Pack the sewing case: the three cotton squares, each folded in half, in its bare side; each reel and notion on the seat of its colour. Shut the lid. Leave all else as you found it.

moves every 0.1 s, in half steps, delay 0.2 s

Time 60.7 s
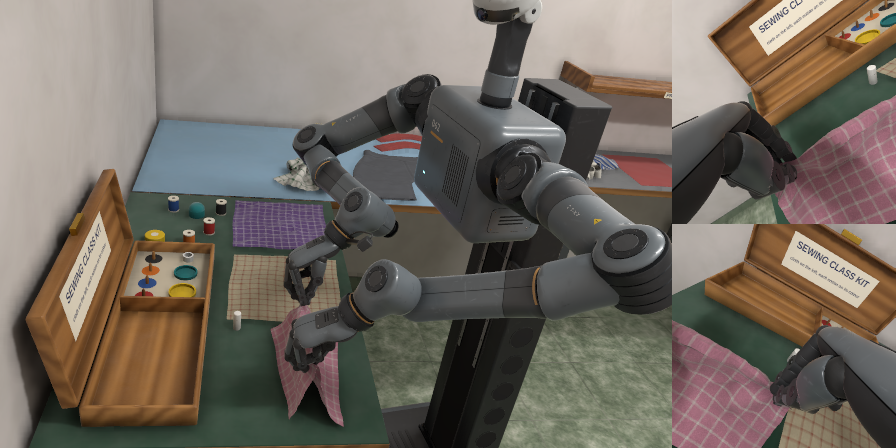C529 R504680495502598481400501492000t514541624i523547624m506551625r486543556e502637593 L508677447498600510599501511000t518461622i524445625m506447624r486457556e607592407

R485462496 L488466499
R484464498503498500500 L487468498
R486464499504498501500 L487468498502498501500
R486466499 L488470499503498500500
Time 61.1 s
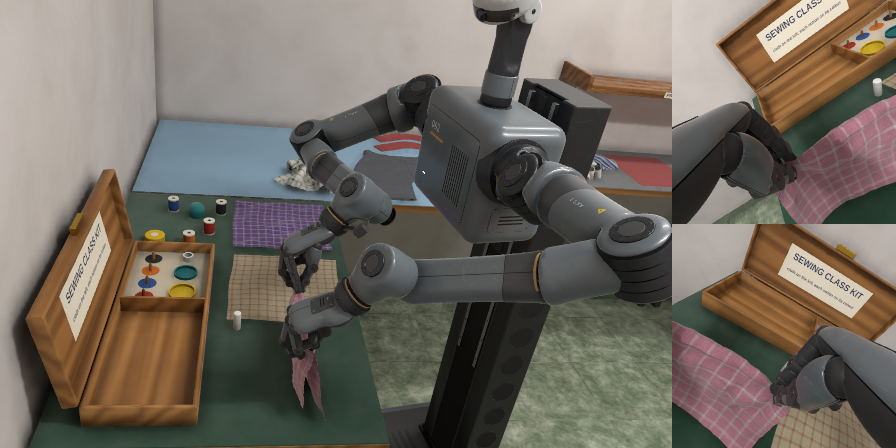C529 R501672494503599484400501490000t514541624i523547624m506551625r486543556e500634592 L506670447498599510599501511000t518461622i524445625m506447624r486457556e607588407

R486466499502498501500e489478494 L488470499
R486468499503498500500 L488474499
R487470498 L488476499
R488474499502498501500 L490478500
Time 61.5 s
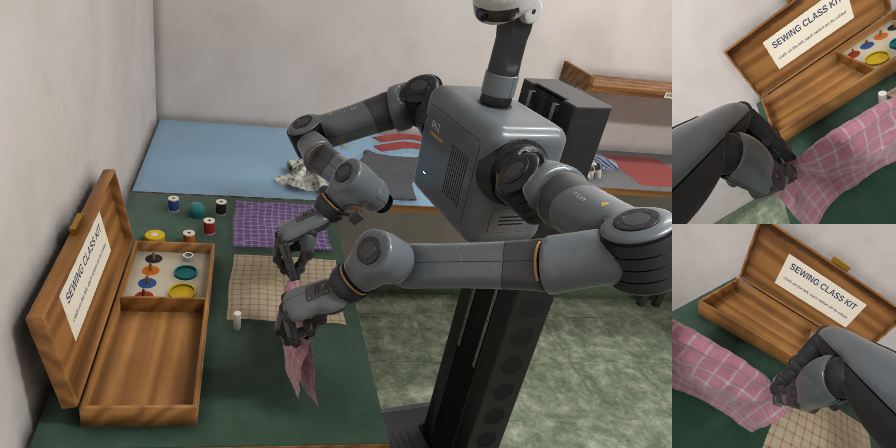C529 R498665494502599486401501489000t514541624i523547624m506551624r486543556e498630591 L503664446498599511599500512000t518461622i524445625m506447624r486457556e606586408

R488476499502498501500 L490478500
R491480498 L493484500501498498500
R493484500502500501500 L496488499
R494490501 L496492499
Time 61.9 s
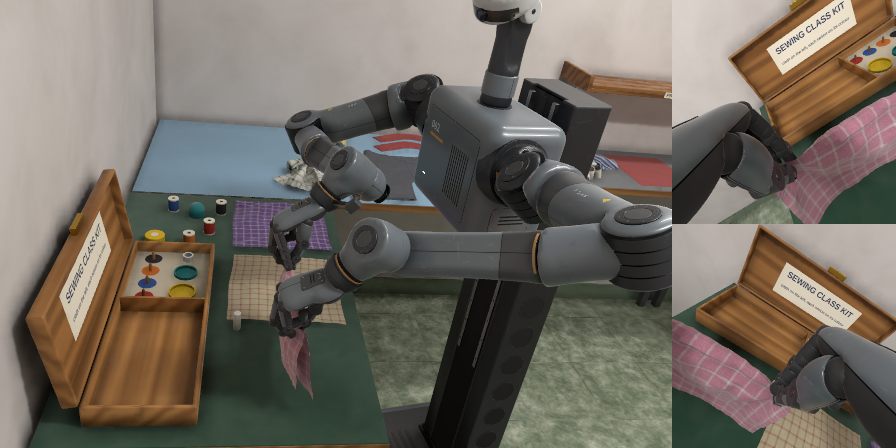C529 R496660493502599487401501488000t514541624i523547624m506551624r486543556e497628590 L501659446499599512599500512000t518461622i524445625m506447624r486457556e606585408

R496492499 L497494500
hold
L500498500
hold
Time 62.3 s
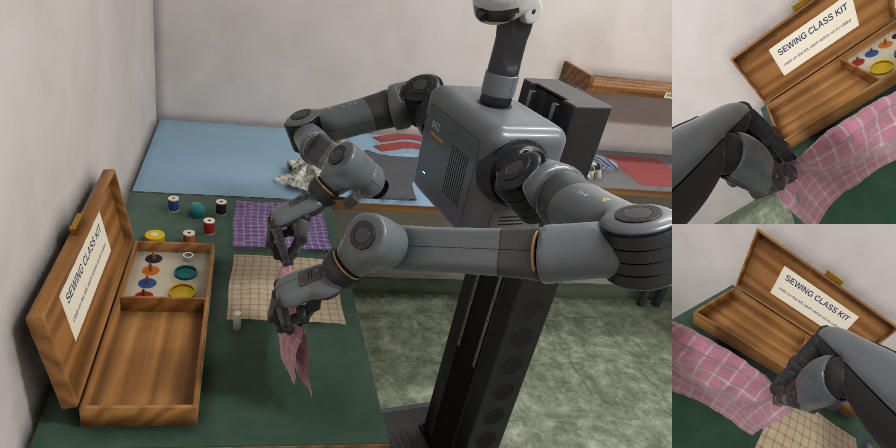C529 R495658493502599487401500488000t514541624i523547624m506551624r486543556e496627590 L501658446499599512599499513000t518461622i524445625m506447624r486457556e605585408

hold
hold
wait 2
R494500501501500498500 L494500501
R489500502 L487500500
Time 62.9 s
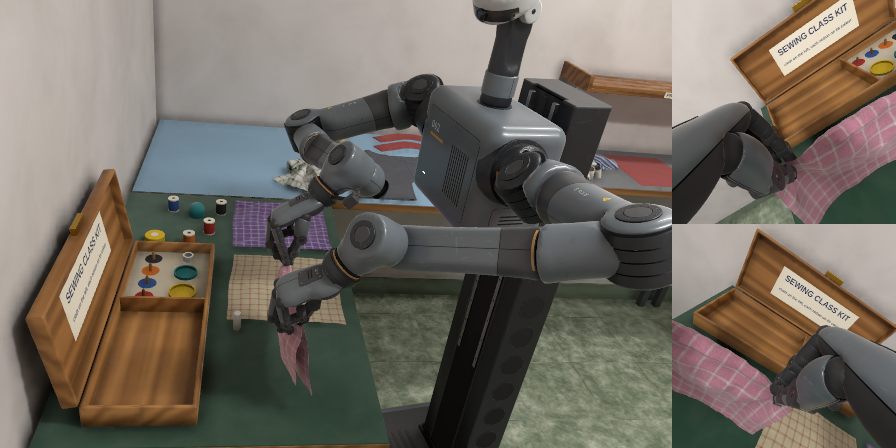C529 R495658493501599487401500488000t514541624i523547624m506551624r486543556e496627590 L501658446499599512599500513000t518461622i524445625m506447624r486457556e606585408

R479500502502500501500 L477500500
R469500502502500501500 L469500502497500500500
R460500500503500500500 L460500503
R454502501503500500500e495484506 L454502501497500500500e459526494
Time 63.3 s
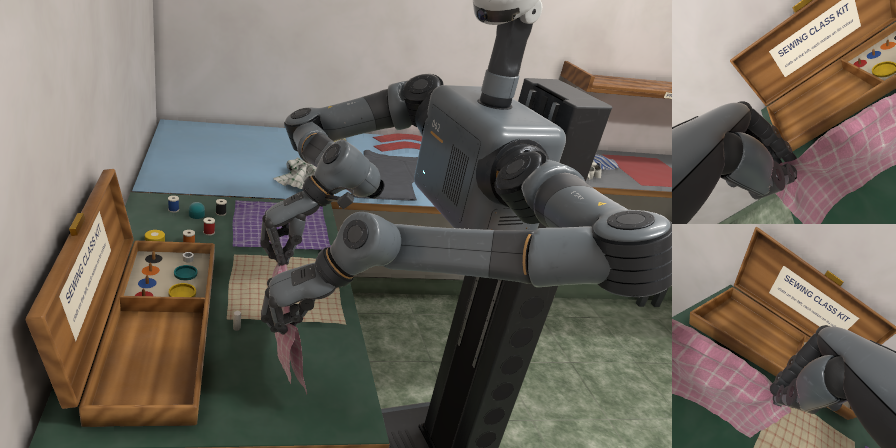C529 R490658494502599489401500488000t514541624i523547624m506551624r486543556e496627591 L496658446499599511599500513000t518461622i524445625m506447624r486457556e602589407

R452502501503500502500 L450502500
R450500503503500502500 L449500502497500500500
R448500503503500500500 L449500502497500500500
R449502502503500500500 L449502502497500500500
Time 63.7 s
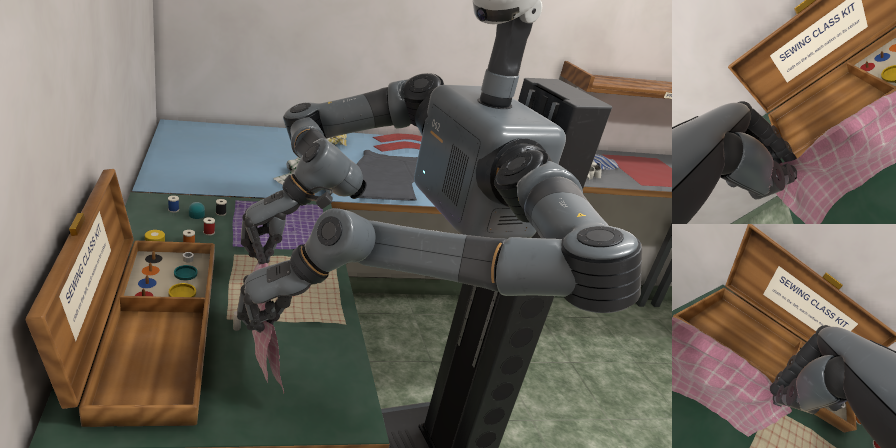C529 R480658494501600491401500488000t514541624i523547624m506551624r486543556e495624592 L485658447499600510599500512000t518461622i524445625m506447624r486457556e592595406

R454502501 L452502501497500500500
R457502500502500501500 L457502500
R464502501 L466502499497500500500
R473504500 L474504498
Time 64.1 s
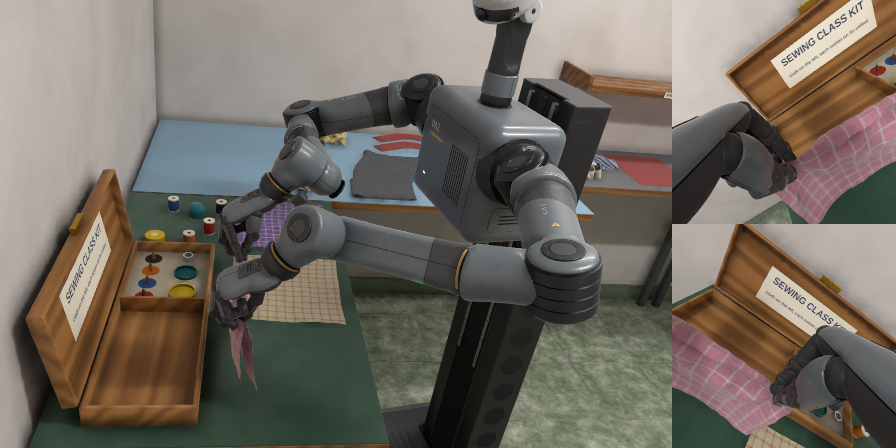C529 R469659494501600493401501488000t514541624i523547624m506551624r486543556e495622592 L475659447499600508599500512000t518461622i524445625m506447624r486457556e582601407

R480510500 L480508500
R486516499 L486514499
R491526498e501504498 L490526497
R491534498e501504498 L491534498
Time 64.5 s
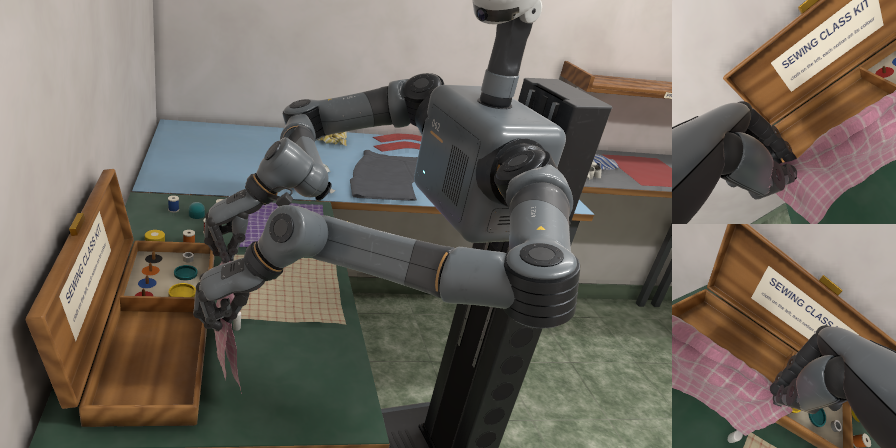C529 R465661494501600493401500488000t514541624i523547624m506551624r486543556e495623591 L470661446499600507599500512000t518461623i524445625m506447624r486457556e578604408

R490540500 L491540498
R492540501 L493540500
R490536500 L491536498
R488530499 L488528499
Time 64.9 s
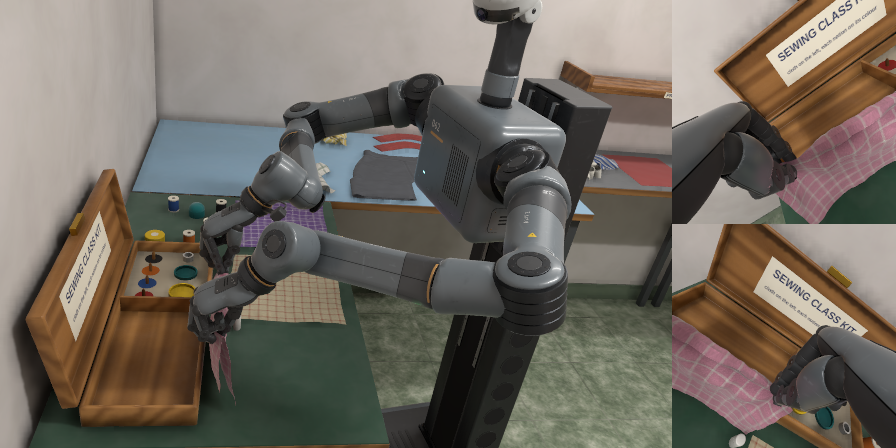C529 R463669493501600493401501488000t514541624i523547624m506551624r486543556e495625591 L468669446499600507599500512000t518461622i524445625m506447624r486457556e576608409

R484522498 L484522498
R478516499 L480516497
R474512498 L472512497
R470510497 L468510496
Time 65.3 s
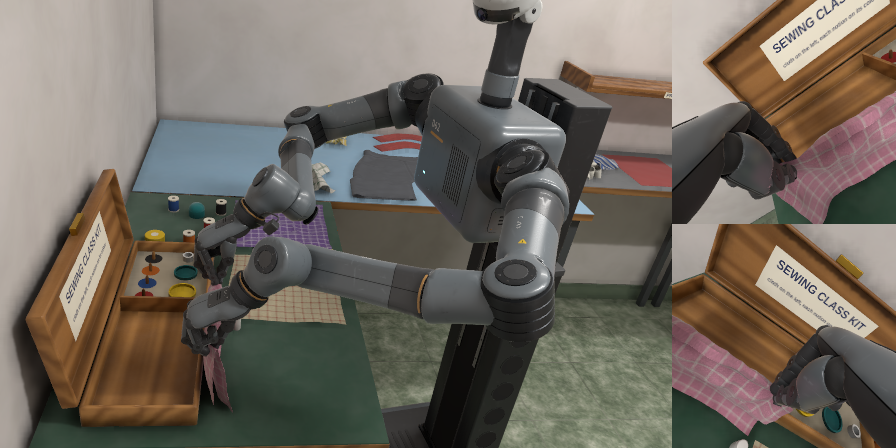C529 R459674493501600493401500488000t514541624i523547624m506551624r486543556e496626590 L465674446499600507599500512000t518461622i524445625m506447624r486457556e573612410

R465508496 L465508496
R464508498 L465508496e470504513
R465510496 L465510496e469504514
R465512496 L464510495499500502500
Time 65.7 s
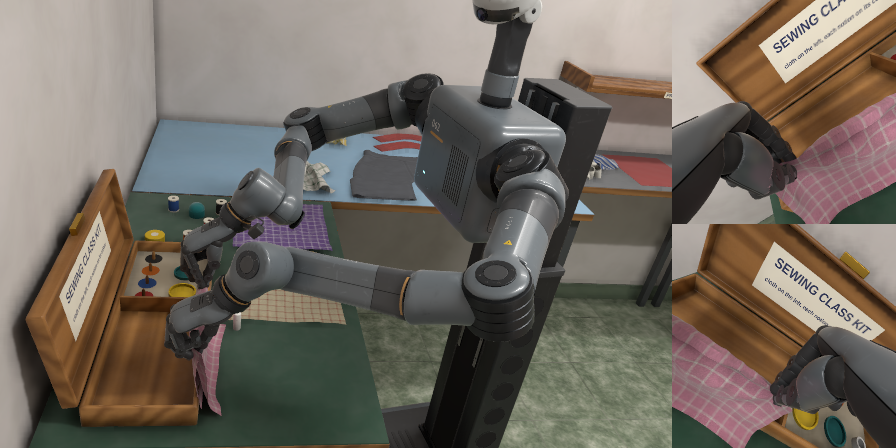C529 R452676492501600493401500488000t514541624i523547624m506551624r486543556e496626588 L457677445499600507599500512000t518461623i524445625m506447624r486457556e566614413

R465514496 L466516495
R467518498 L468518496
R467520498e498496483 L468520496
R467522498 L466520495
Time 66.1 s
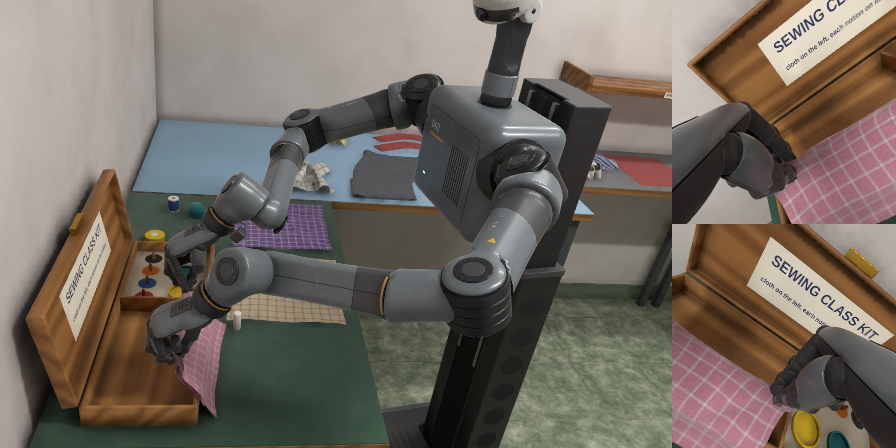C529 R444680491501600493401501488000t514541624i523547624m506551624r486543556e496626585 L450680444499600507599500512000t518461623i524445625m506447624r486457556e560616417

R465522496 L466522495
R468524496 L466524495
R468524496 L468524496
R468526499 L468524496
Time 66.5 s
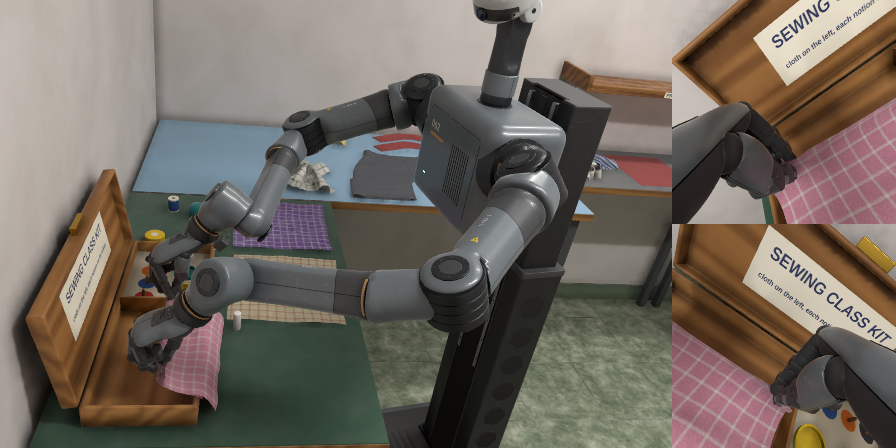C529 R437685490501600493401501488000t514541624i523547624m506551624r486543556e496626581 L442685443499600507599500512000t518461623i524445625m506447624r486457556e554619422

R468526499 L469524494
R470524497 L468524496
R470524497 L469524494
R470526497502500501500 L471526496
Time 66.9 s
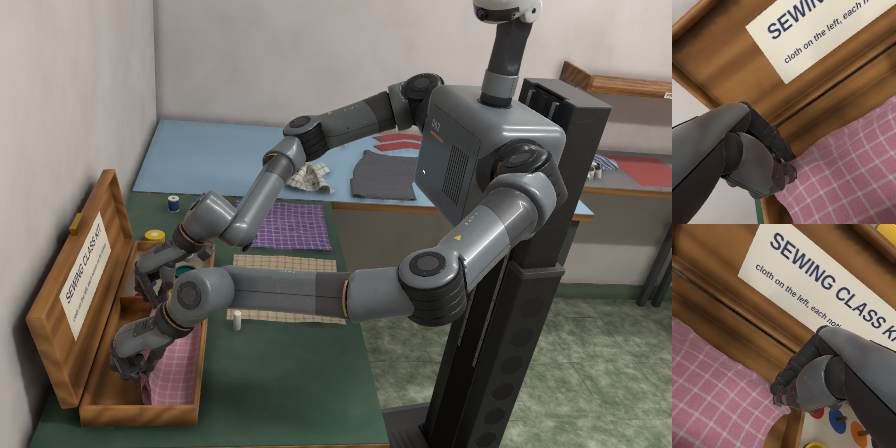C529 R430690489501600493401501488000t514541624i523547624m506551624r486543556e497628576 L435690442499600507599500512000t518461623i524445625m506447624r486457556e547622428

R474524498 L475524496
R478520499 L478520496
R483518500 L482516497
R486514499 L487514498
